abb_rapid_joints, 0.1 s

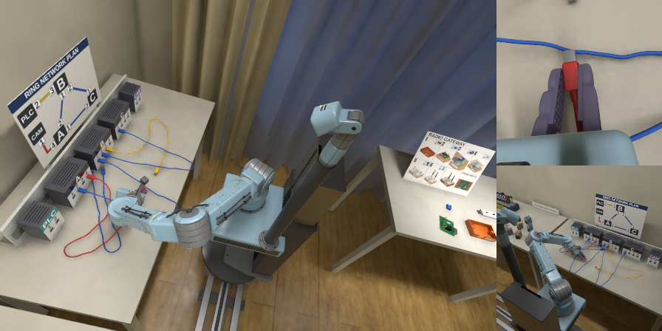R joints -67 69 -57 102 -13 64 -86, 500 111 48, -3 -82 -58, -100 3 0, 15. Torso joints 482. Base. Camera 195 689 1105, -8 -63 -77, -96 -15 22
MoveAbsJ [-66.7,69.3,-56.5,102.0,-12.9,63.7,-86.0], vmax, fine, tool0;
g_MoveTo 14.6;
Set_torso [482.0];
Set_base [0.0,0.0,0.0];

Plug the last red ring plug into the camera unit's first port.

MoveAbsJ [-66.0,65.8,-58.6,105.8,-15.0,54.5,-87.7], vmax, fine, tool0;
g_MoveTo 0.0;
